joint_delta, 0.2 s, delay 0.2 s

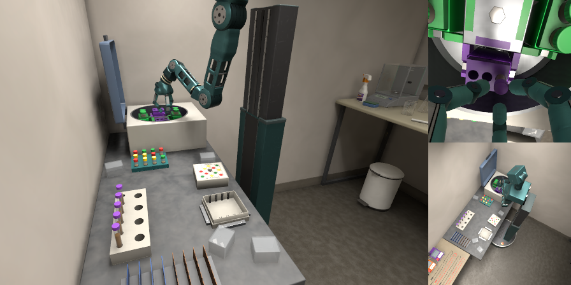R joints 67 10 113 25 -89 145, 275 -340 224, 0 -2 -100, -91 42 -1, 29, tips 0 -23 152, 20 11 152, -20 11 152. Torso joints 820. Base. Camera 526 893 610, -37 -83 -42, -92 40 3

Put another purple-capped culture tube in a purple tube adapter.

R438500595494415548498t500501500i499499501m501500500 B500500500
